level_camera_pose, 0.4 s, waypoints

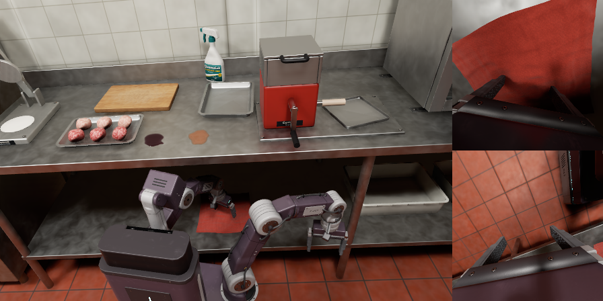R 313 1089 770, 0 100 0, -98 0 18, 110. L -97 1295 1184, 12 98 18, -83 0 55, 110. Camera 1610, -4 60 80, 100 7 0
R578772443500600500402500518110 L476824546512598518417500555110

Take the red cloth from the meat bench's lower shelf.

L476824546512598517417501555100
